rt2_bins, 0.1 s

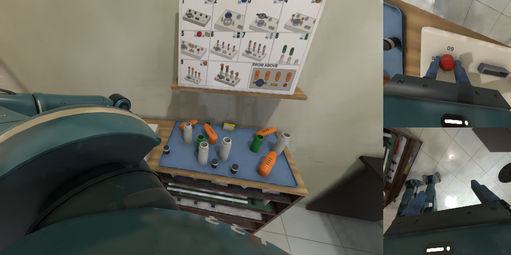R 283 -361 257, 0 0 -100, 0 -100 0, 110. L 162 558 65, 0 0 -100, -71 70 0, 35. Base. Head 49 41. Camera 84 64 531, 49 57 -66, 76 -65 0

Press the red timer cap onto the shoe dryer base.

0 128 128 128 128 128 128 0 128 128 128 128 128 128 197 128 128 128 128 128
